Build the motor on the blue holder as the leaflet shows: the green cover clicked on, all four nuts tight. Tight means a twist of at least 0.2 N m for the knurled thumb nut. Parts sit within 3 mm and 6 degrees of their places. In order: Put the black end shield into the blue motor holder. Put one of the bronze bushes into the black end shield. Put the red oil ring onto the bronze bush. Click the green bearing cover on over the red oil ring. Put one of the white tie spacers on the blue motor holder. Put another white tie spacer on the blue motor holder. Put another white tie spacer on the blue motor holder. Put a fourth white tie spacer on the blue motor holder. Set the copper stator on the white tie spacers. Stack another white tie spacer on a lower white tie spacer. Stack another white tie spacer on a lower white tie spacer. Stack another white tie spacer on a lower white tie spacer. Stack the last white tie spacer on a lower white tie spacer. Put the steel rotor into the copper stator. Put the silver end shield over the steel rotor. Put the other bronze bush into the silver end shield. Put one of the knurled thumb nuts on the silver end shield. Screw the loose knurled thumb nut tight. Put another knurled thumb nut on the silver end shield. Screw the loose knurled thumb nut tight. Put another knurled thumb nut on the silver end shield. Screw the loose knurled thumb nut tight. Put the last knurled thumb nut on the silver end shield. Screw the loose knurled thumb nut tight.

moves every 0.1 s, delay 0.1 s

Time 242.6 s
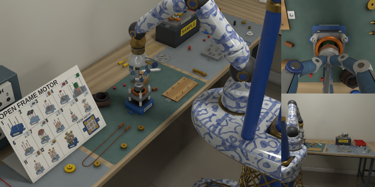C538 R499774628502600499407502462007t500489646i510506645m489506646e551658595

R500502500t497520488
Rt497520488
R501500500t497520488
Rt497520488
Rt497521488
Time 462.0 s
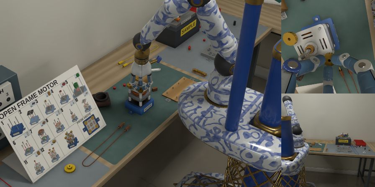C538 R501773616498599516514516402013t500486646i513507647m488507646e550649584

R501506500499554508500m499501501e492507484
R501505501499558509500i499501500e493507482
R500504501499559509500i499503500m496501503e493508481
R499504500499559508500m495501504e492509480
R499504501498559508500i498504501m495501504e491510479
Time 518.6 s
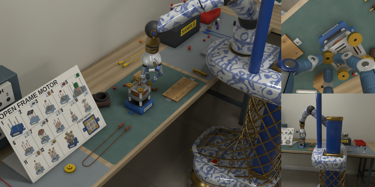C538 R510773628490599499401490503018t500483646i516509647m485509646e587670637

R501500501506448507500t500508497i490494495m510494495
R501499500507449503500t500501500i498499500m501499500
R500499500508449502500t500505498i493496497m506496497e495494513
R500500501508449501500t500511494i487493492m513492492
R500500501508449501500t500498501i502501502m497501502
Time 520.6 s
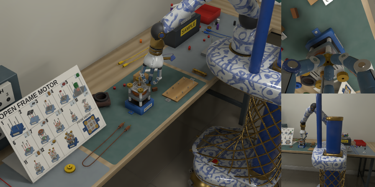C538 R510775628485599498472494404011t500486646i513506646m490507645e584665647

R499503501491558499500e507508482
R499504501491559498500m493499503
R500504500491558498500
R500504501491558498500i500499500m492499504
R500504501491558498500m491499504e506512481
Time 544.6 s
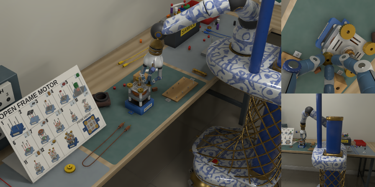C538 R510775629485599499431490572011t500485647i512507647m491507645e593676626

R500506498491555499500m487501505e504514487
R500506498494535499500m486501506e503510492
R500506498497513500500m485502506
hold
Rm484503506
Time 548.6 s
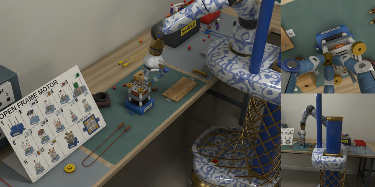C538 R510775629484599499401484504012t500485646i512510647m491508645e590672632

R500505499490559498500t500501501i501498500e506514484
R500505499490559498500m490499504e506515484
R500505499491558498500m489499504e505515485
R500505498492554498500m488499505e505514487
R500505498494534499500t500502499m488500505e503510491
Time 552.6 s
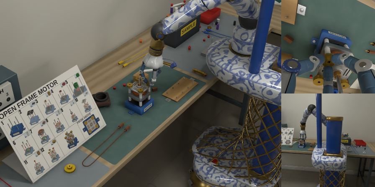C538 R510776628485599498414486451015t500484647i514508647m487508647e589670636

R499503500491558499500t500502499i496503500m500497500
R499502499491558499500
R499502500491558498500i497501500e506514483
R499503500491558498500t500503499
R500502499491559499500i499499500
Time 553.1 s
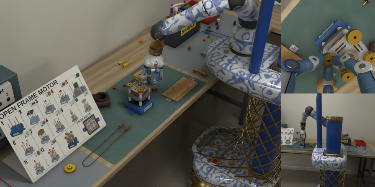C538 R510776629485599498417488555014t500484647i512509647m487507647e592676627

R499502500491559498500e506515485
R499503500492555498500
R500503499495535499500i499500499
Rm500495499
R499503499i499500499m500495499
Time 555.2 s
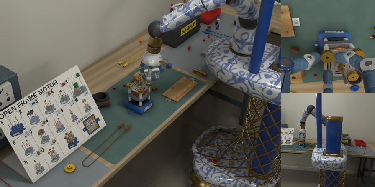C538 R510773628493600499416494446031t500476646i521511647m480511647e586671636

R498505501502474493500
R499510500
R501511500500499500500
R500509500
R500505500500500500500
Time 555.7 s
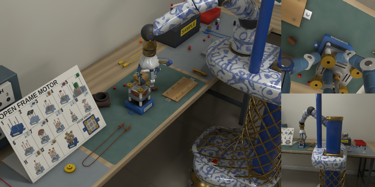C538 R509778628500600500431500428031t500476646i521511647m480511647e581674638

hold
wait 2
R500499500t500505501i495498500m505497500
R501498500t500510501
Rt500505500i495498500m505497500
R500500501i495497500m505497500
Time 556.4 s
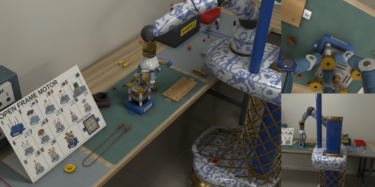C538 R510778628500600500431500428022t500482648i517510647m483509647e581674638

Rt500507497i494496497m507497497e501502497
R500500500500502500500t500516493i483490490m517491490
R501500500500509500500t500524487i473485481m525485481
R500500500500518500500t500525486i472484480m528484479
R500500500500522500500m527483479
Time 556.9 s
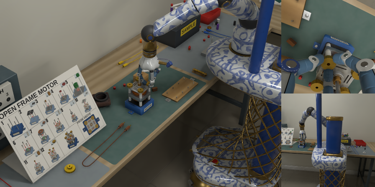C538 R510778629500600500424500435017t500484646i516508646m486509646e581675636

R500499500500522500500t500523487i471487480
R500499499500522500500i469489480m524480480
R500499499500522500500i468490480m523479481e503505493
R500499499500523500500
R500499499500523500500
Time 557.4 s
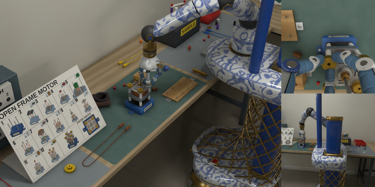C538 R510778629500600500404500472017t500485646i517505646m488511646e583677633

R500499500500522500500i468492480m523478480
R500499500500522500500
R500499500500523500500i467493480m522477480
R500499500500522500500e503505493
R499499500500516500500i467494480m522475480
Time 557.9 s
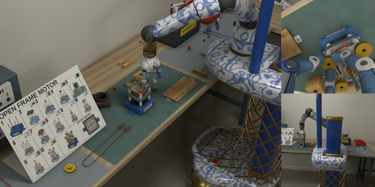C538 R510778629500600500401500514017t500485646i517505646m488511646e584679630

R500499500500510500500
R500499500500508500500
R500499499500508500500i470489480m520474480
R500499499500508500500
R500499499500508500500t501523487i472487481
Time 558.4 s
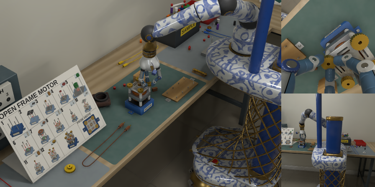C538 R510778629500600500405500532017t500484647i513511646m488511646e584680629

R500500500500498500500
hold
Rt501523486i473486481m520474480
hold
hold
R501499500500495501500t501516492i482490489m516483488
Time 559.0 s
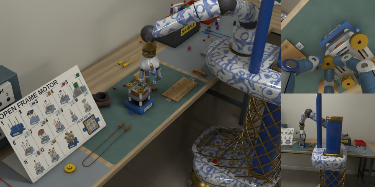C538 R510778629501600500405500531017t500483646i512511645m487510646e584680630

R501498500500490501500t500504499i495498498m503496498
R501497500500488501500t500499500i501500500m500501500
R501497500500488500500t500499500i501500500m499501500
R500498500500487500500t500498499i502500499m499501499
R500498500500487500500t500498499i502500499m499500499
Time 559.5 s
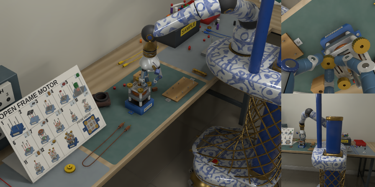C538 R510777628500600500401500512022t500482647i514513646m485511647e584678631

R500499501500491500500t500495500i505501500m496501500
R500499500500491500500i505500501
R500500500500476500500i504499501m496501500e499497504
R500500501500458500500m498500500
R500500501500450500500
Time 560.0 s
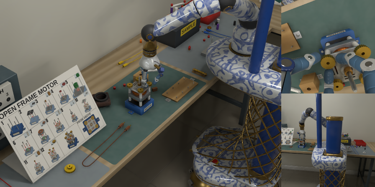C538 R510777628500600500403500477030t500476647i520512646m481512646e582676634

R500499500500452501500e496493510
R501499500500470500500m499500500
R500499500500490500500
hold
hold
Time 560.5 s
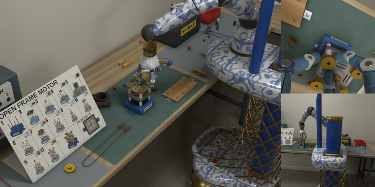C538 R510777628500600500430500428031t500476647i520512646m480512646e581674637

R501501500t500503500i498498500m502499500
R501502500t500506500i496497500m507496500
R500502500m508495500
R500501500t500506500i496498500m504497500
Rt500501500i499500500m501499500
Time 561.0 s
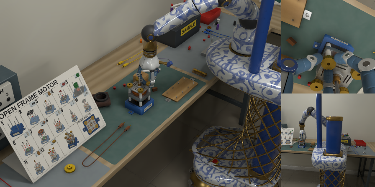C538 R510778628500600500430500429022t500481647i517510647m485509647e581674637

R501501500500501500500t500509496i488494494m511494494
R500501500500509500500t500517490i478488486m522487485
R500500500500518500500t500523486i472484480m528483479
R500500500500522500500t500516491i479489487m521487486
R500499500500522500500t500514493i479493489m518486488
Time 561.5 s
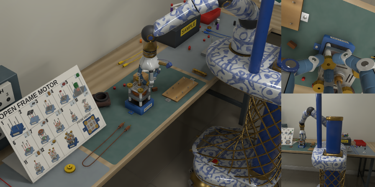C538 R510778629499600500418500442017t500484645i517506645m487510646e582675636

R500499499500522500500t500516492i475493487m519483486
R500499500500523500500t500518490i472493484m521480483e503505492
R500499500500523500500t500521488i469492482m523478481
R500499499500521500500i469493481m521476481
R500499499499516500500i468494481m519475482
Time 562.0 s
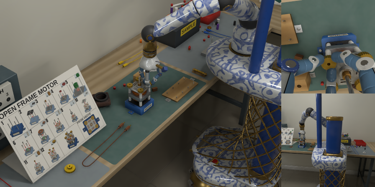C538 R510778629500600501402500481018t500484646i518505645m491514645e583677633

R500499499500511500500m517473482
R500499499500509500500
R500500500500497500500i467495481m516472482
hold
Rt501521488i467496481m516471482
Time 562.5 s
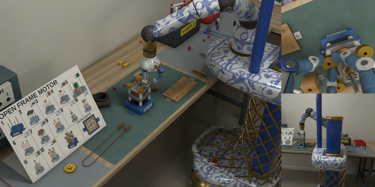C538 R510778629500600500401500490017t500484646i517506645m491513645e583678633

hold
Rt501521487m516470481
Rt500511494i484494492m509484492
R501499500t500501500i500499500m501500500
R501498500t500499500i501500500m500501500
Rt500499500i501501500m499501500
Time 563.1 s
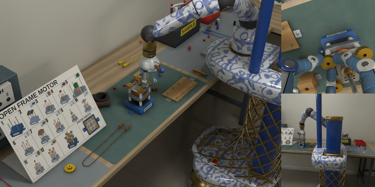C538 R510778629500600500401500489020t500482646i517508646m490514646e583677633

R501498500t500499499i501501499m498500499
Rt500498499i502501499m498500499
R500491500t500497500i502501500m497500500
R500479500t500498500m497500500
R501467501t500498500m496499500
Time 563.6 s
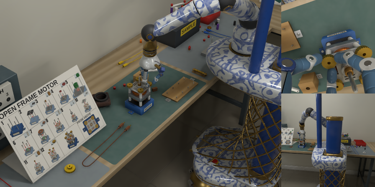C538 R510775628500600500401500490026t500479646i519510646m487515645e584675634

R501459501t500499501i500501501m496498501e510485507
R500457501t500498501i501501501m496498501e510486506
R500460500m496498501e508488507
R500472501e504492505
R500488500i500501500
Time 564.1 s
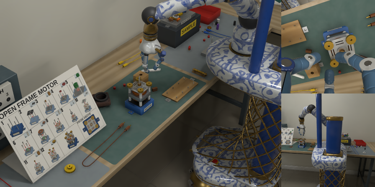C538 R510754629499600500401499490030t500477647i520511647m481512646e589668637

R500498500
hold
hold
hold
hold
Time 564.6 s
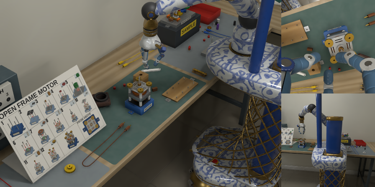C538 R510752629500600500401500490031t500477647i520512647m480512646e589668637

hold
hold
hold
hold
hold
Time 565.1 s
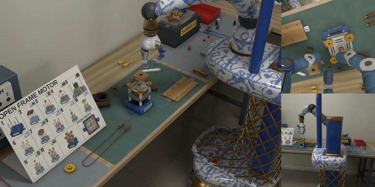C538 R510752629500600500401500490031t500477647i520512647m480512646e589668637

done
